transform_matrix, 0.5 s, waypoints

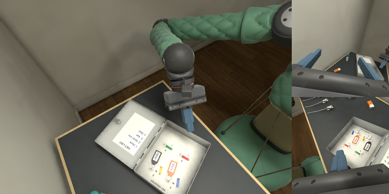R 584 -179 100, 22 65 -73, 95 -32 0, 0. L 753 224 318, 59 -81 -7, -81 -58 -13, 110. Camera 786 -56 576, -26 -51 -82, -84 53 -6
right matrix: 0.229 0.949 0.217 0.584 0.690 -0.316 0.651 -0.179 0.686 0.001 -0.727 0.100; gripper: 0.000
left matrix: -0.066 -0.806 0.588 0.753 -0.136 -0.576 -0.806 0.224 0.988 -0.133 -0.072 0.318; gripper: 0.110

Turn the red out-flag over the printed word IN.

right matrix: 0.221 0.947 0.233 0.567 0.644 -0.321 0.694 -0.230 0.732 -0.003 -0.681 0.155; gripper: 0.083
left matrix: -0.066 -0.805 0.589 0.752 -0.137 -0.578 -0.805 0.224 0.988 -0.134 -0.072 0.318
